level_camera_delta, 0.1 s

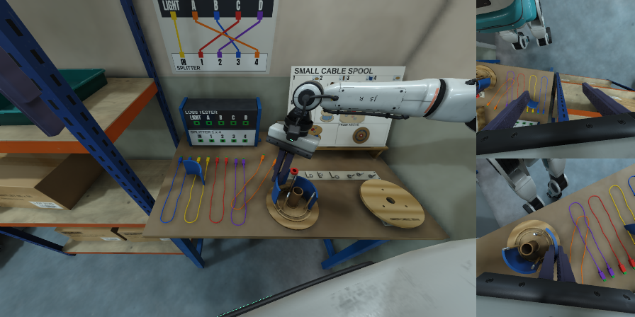R 127 414 311, -14 97 -20, -82 0 57, 7. L -307 115 154, 0 100 0, -96 0 -28, 128. Base. Camera 519, 0 72 70, 100 0 0

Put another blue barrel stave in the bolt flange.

R508505500500498499493 L500500500 B500500500
